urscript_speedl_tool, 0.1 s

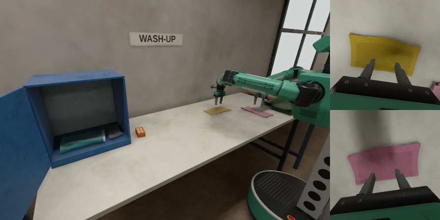R 885 523 1401, -1 100 0, 54 0 -84, 54. L 518 524 1437, 0 100 0, 87 1 50, 54. Base. Camera 607, 0 38 92, 100 0 0

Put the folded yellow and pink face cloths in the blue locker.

speedl(in_tool([0.001, -0.005, 0.045, 0.00, 0.00, 0.00]), a=5) # right
rq_move(129) # right
speedl(in_tool([0.000, -0.004, 0.040, 0.00, 0.00, 0.00]), a=5) # left
rq_move(130) # left
set_base([0.000, 0.000, 0.00])
